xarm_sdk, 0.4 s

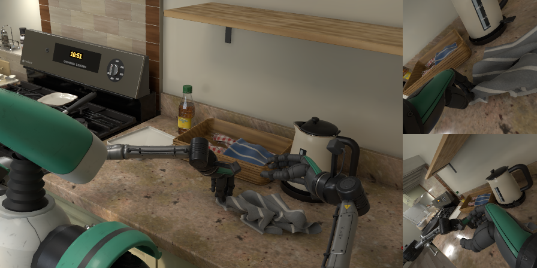R 531 -270 1146, -18 95 -26, 98 18 -1, 50, tips 15 14 125, 21 79 126, 4 79 126, -12 80 122, -28 81 109. L 643 -92 931, 3 -5 -100, -100 0 -3, 0, tips 15 -45 122, 22 -58 125, 4 -55 124, -13 -54 122, -27 -56 110. Base. Camera -314 -604 1638, 77 48 -42, 55 -84 4
right.set_servo_cartesian([531.1, -270.4, 1146.4, -178.0, -75.1, 98.4])
right.set_gripper_position(440)
right.move_thumb(15.0, 14.5, 124.5)
right.move_index(21.3, 79.3, 125.7)
right.move_middle(4.0, 79.1, 125.6)
right.move_ring(-12.5, 79.6, 121.6)
right.move_little(-28.0, 81.5, 109.2)
left.set_servo_cartesian([642.9, -92.5, 931.4, -178.5, -3.0, -90.3])
left.set_gripper_position(0)
left.move_thumb(15.0, -45.2, 121.8)
left.move_index(21.7, -57.8, 125.0)
left.move_middle(4.4, -55.5, 123.5)
left.move_ring(-12.9, -53.8, 121.8)
left.move_little(-27.2, -55.8, 109.5)
base.move(0.0, 0.0, 0.0)

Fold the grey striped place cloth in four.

right.set_servo_cartesian([530.7, -270.3, 1146.6, -178.1, -75.1, 98.4])
right.set_gripper_position(441)
right.move_thumb(14.9, 14.2, 124.5)
right.move_index(21.3, 79.5, 125.8)
right.move_middle(4.1, 79.2, 125.5)
right.move_ring(-12.4, 79.8, 121.6)
right.move_little(-28.0, 81.7, 109.2)
left.set_servo_cartesian([642.9, -92.2, 947.1, -178.6, -3.0, -90.3])
left.move_thumb(17.0, -57.3, 116.8)
left.move_index(20.7, -47.6, 121.4)
left.move_middle(4.4, -55.4, 123.5)
left.move_ring(-12.8, -52.6, 121.7)
left.move_little(-27.2, -54.5, 109.5)
base.move(-0.1, 0.0, 0.0)
